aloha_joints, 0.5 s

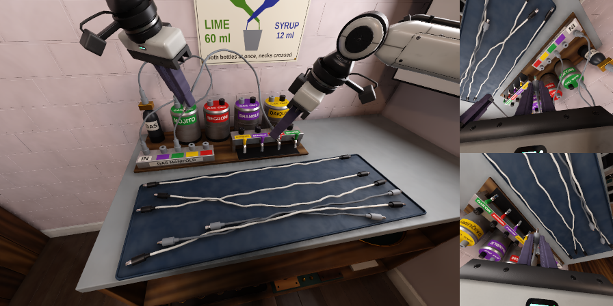R joints 112 50 -97 98 102 -73 -2, 546 -186 206, 32 28 -90, -76 65 -7, 16. L joints 123 22 -104 75 112 -74 13, 590 60 294, 36 -23 -90, 62 78 5, 16. Torso joints 313. Base. Camera 154 -9 471, 76 -8 -65, -11 -99 0
[2.155, 0.382, -1.809, 1.302, 1.952, -1.290, 0.219, 0.13, 1.948, 0.873, -1.690, 1.710, 1.777, -1.268, -0.032, 0.13, 0.313, 0.000, 0.000, 0.000]

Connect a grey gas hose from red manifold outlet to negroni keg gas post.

[2.165, 0.411, -1.910, 1.387, 1.644, -0.887, 0.637, 0.00, 1.920, 0.699, -1.745, 2.044, 1.120, -0.995, 1.037, 0.00, 0.312, 0.000, 0.000, 0.000]
